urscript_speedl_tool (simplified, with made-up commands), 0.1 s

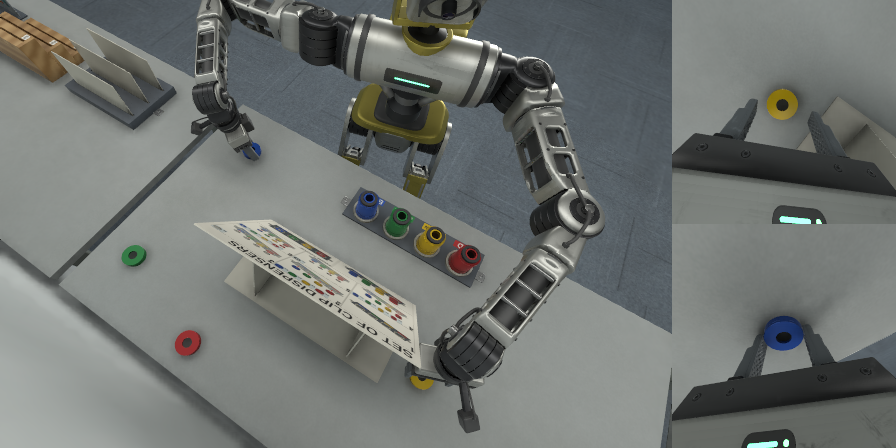R -215 727 556, 22 97 10, -40 0 92, 51. L 215 684 -27, -4 98 -20, -98 0 20, 72. Base. Camera 744, 4 91 41, 100 -4 0

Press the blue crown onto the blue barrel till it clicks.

right: speedl(in_tool([-0.030, -0.038, -0.070, 0.00, 0.00, 0.00]), a=5)
right: rq_move(160)
left: speedl(in_tool([0.000, 0.000, 0.000, 0.00, 0.00, 0.00]), a=5)
left: rq_move(89)
set_base([0.000, 0.000, 0.00])
